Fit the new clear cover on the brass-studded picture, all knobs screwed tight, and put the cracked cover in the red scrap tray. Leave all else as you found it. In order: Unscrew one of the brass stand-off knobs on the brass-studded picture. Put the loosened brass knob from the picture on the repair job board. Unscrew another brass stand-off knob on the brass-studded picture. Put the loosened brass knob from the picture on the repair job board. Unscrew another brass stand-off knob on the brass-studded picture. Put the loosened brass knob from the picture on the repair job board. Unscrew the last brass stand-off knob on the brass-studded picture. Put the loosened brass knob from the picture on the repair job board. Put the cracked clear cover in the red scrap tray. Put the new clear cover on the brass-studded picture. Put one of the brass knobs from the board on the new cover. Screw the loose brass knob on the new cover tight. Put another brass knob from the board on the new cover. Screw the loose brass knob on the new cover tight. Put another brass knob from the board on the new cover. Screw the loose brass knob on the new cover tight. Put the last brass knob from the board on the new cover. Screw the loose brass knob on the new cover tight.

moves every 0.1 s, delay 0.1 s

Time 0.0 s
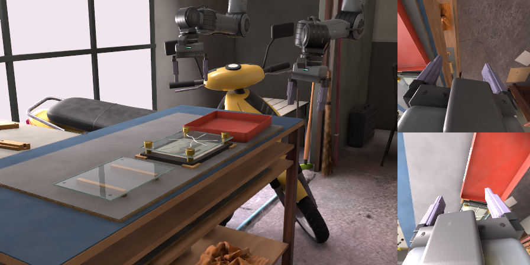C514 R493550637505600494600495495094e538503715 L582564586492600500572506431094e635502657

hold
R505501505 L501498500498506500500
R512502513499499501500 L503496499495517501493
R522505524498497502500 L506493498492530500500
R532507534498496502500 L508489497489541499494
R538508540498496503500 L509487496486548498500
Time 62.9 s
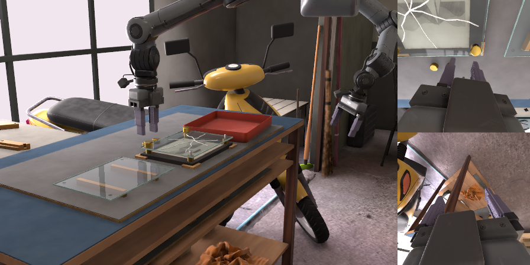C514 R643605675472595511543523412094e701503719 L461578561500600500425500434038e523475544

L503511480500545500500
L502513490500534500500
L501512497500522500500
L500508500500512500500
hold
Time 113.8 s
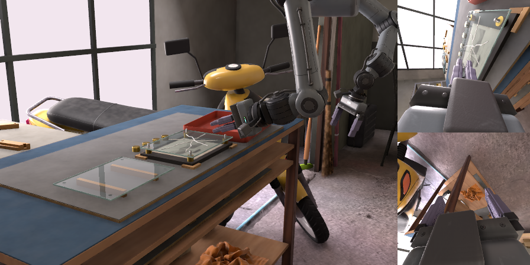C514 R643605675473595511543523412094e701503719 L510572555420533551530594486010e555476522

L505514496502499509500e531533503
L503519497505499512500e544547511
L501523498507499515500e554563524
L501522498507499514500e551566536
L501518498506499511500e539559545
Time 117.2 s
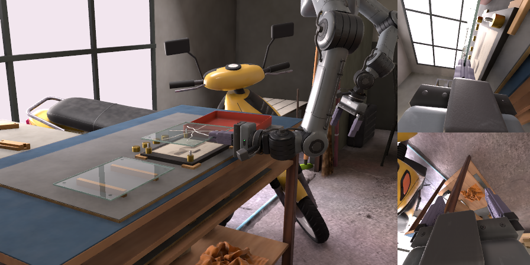C514 R643605675472595511543523412094e701503719 L508578560414503551502600498003e586503529

L516487540498499495500
L516488540497499495500
L515488540497499495500
L515488540498500495500
L515489541498500494500e492494498
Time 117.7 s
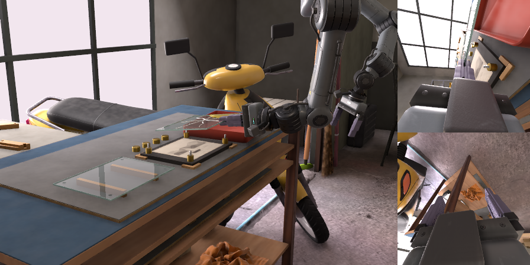C514 R643605675472595511543523412094e701503719 L517572581414515548513599492003e582491522

L515489540497499494500e495499500
L515489540497499495500
L515489541498499495500
L515490541498499494500
L515491541498499494500
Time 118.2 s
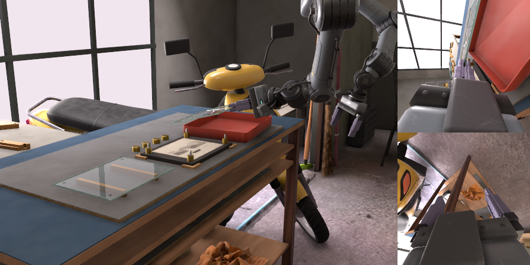C514 R643605675472595511543523412094e701503719 L526566603415529545526596486003e581491522

L516493540497499495500
L515494539497499495500
L512495531498499496500
L508496522499499497500
L504498511500500499500
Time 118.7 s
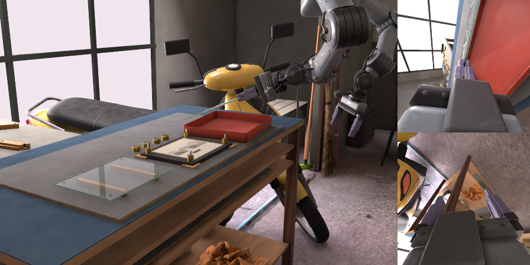C514 R643605675473595512543523413094e701503719 L534562624418541540537591481003e592502529

hold
hold
hold
hold
hold
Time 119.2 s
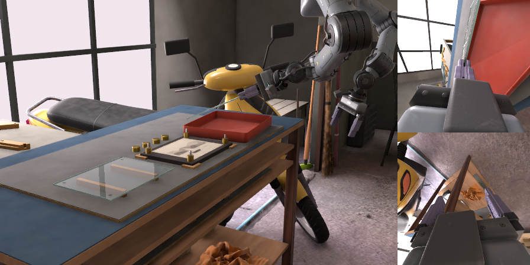C514 R643605675472595511543523412094e701503719 L535562627419542540538591481003e593504530

hold
L500500499
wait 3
L500507500
L500516500
L500521500
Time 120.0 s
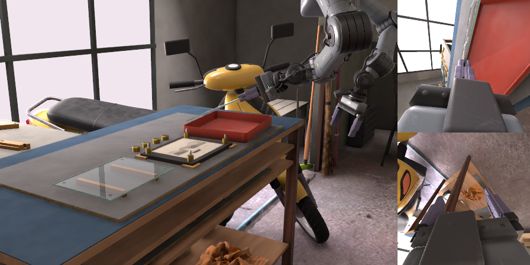C514 R643605675472595511543523412094e701503719 L535564626419542540538591481003e594505531

L500522500
L500518500
L500513500500500500531
L500507500
hold
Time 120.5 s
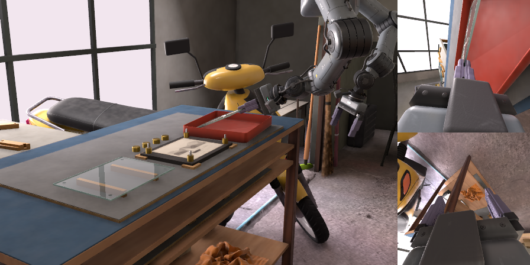C514 R643605675472595511543523412094e701503719 L535574626419542540538591481003e595509534

hold
hold
hold
L500501499500500499500
L501507499497500493500
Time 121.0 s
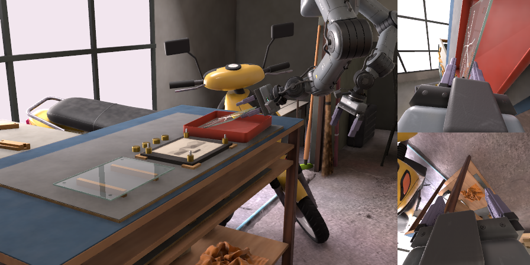C514 R643605675472595511543523412094e701503719 L535574626419542540538591481034e595509534

L501513499494500487500
L501515500493500485500
L502515500492500484500
L502515499492500484500e486501500
L502516499493500484500
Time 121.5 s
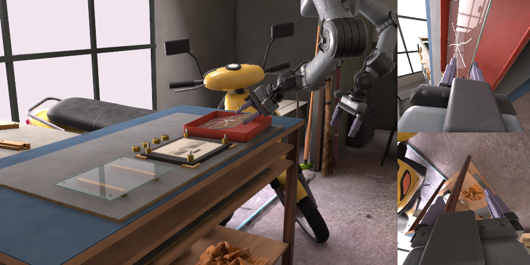C514 R643605675472595511543523412094e701503719 L536582626433566533559575471034e591509533

L501514499493500485500
L502512499494500487500
L503507498496500492500
L504502497
L506500498
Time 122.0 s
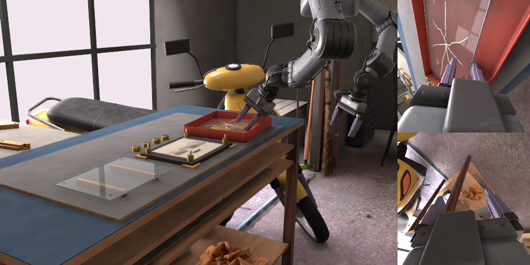C514 R643605675472595511543523412094e701503719 L537588625448582525573557464034e585509533

L506500498
hold
hold
hold
L500489500
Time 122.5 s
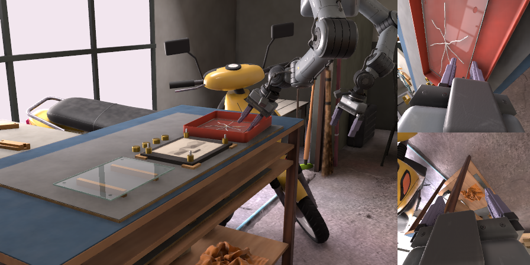C514 R643605675472595511543523412094e701503719 L539588624448582525573557464034e585508533

L499478498500499500497
L490472488496497501500
L480473476492494502500
L471481466489491503495
L466490458486489505491
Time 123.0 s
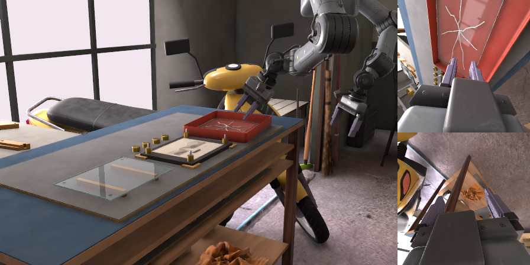C514 R643605675472595511543523412094e701503719 L533576617446582516575556464026e585506531

L463494455485487506500
L462496454485487507495e509523519
L461496453485488508500e519526525
L462495453485488508496e527528531
L465494452486489508500e526524532
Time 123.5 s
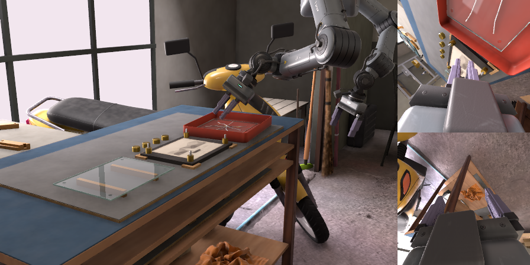C514 R643605675472595511543523412094e701503719 L512572593436574481575556466013e589514538

L466492452486491508500e521518526
L469489451488495506500e516507513
L473485452490500504497e506490491
L479483454491504501500
L483481458493506499500
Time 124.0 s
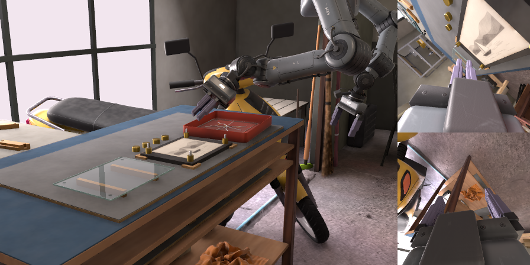C514 R643605675472595511543523413094e701503719 L495566567431561460572556460010e598519545

L487481464495507498500
L490483469497508497500
L492484472497509497500
L492485473497509497500e524484497
L491484472497509497500e528501509
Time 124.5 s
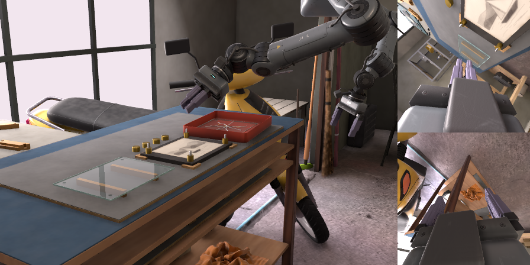C514 R643605674472595511543523412094e701503719 L488556549428560465568549445010e601498528

L492483470497510497500e524507513
L491480467496513496500e516508511
L490477464496517496500e506508508
L489474462495522496500e496506502
L489472462495526496500e486502496
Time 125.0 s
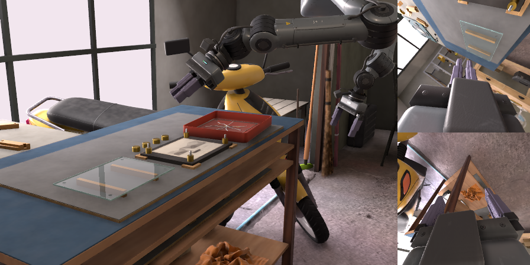C514 R643605675472595511543523412094e701503719 L482545531425563480554540426010e612500533

L489469462495529497500e477497490
L490467463495532500500e471489484
L490466464495533503500e467480479
L490466465495533506500e464468475
L490467467496530509500e462463477
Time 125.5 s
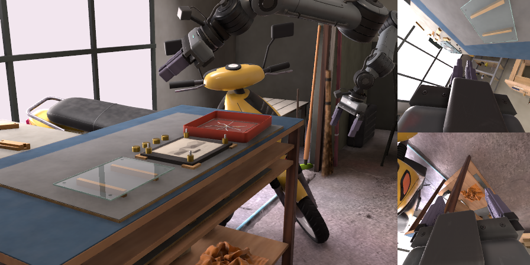C514 R643605675472595511543523412094e701503719 L476527510424562518502531405010e599496526

L492470469497526511500e459460480
L494476475497520510500e462465487
L495483482498514508500
L498492491499507505500
hold
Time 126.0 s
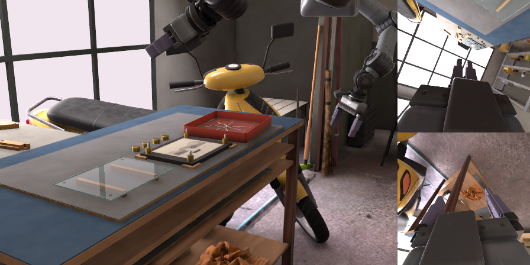C514 R643605675472595511543523412094e701503719 L472513496427550546461523411010e578476517

hold
hold
hold
R500502500 L500502500
R500506500e500506500 L500506500e499506500
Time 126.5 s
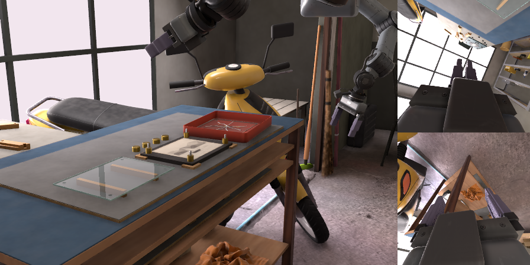C514 R643605675472595511543523412094e701503719 L472513496426550546460522411010e577475517

R500511500e500512500 L500511500e499512500
R500515500e501516500 L500515500e499516500
R500519500e500518500 L500519500e500518500
R500523500e499520499 L500523500e500520500
R500524501e499521499 L500524500e500520500
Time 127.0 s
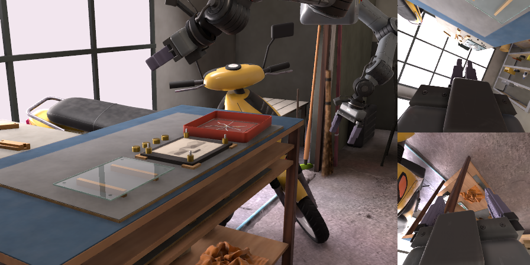C514 R643614675472595511543523412094e701510719 L472522496426550546460522411010e577482517

R500521500e500520500 L500521500e500520500
R500518500e500520501 L500519500e500519500
R500519500e500520501 L500519500e500519500
R500520500e500520500 L500520500e500520500
R500520500e500520499 L500520500e500520500
